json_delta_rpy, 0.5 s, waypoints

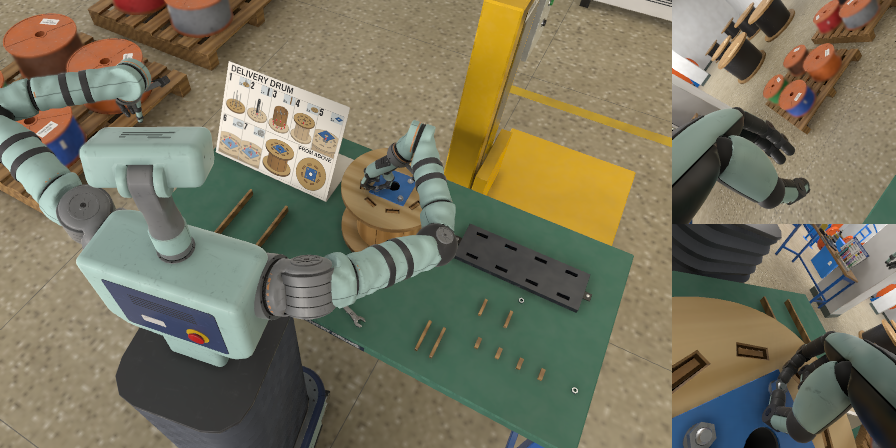R 481 -249 194, 1 -1 -100, -29 96 -1, 3, tips 15 28 90, 17 48 92, 5 38 53. L 398 376 348, 0 0 -100, -41 -91 0, 27, tips 13 -20 104, 18 -59 105, 3 -59 105. Base. Camera -380 -450 1289, 54 20 -82, 33 -95 -1

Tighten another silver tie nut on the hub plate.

{"right": {"position": {"x": 0.2, "y": -3.1, "z": 0.1}, "rotation": {"roll": 0.5, "pitch": 0.0, "yaw": -63.8}, "grip": 0.00, "thumb": {"thumb_x": 0.7, "thumb_y": 5.6, "thumb_z": -2.2}, "index": {"index_x": 0.0, "index_y": -6.0, "index_z": -4.0}, "middle": {"middle_x": 0.0, "middle_y": 0.0, "middle_z": -0.1}}, "left": {"position": {"x": 0.2, "y": 0.1, "z": 0.0}, "thumb": {"thumb_x": 0.1, "thumb_y": 0.1, "thumb_z": 0.0}, "middle": {"middle_x": 0.0, "middle_y": 0.5, "middle_z": -0.1}}, "base": {"forward": 0.0, "left": 0.1, "turn_left": 0.0}}
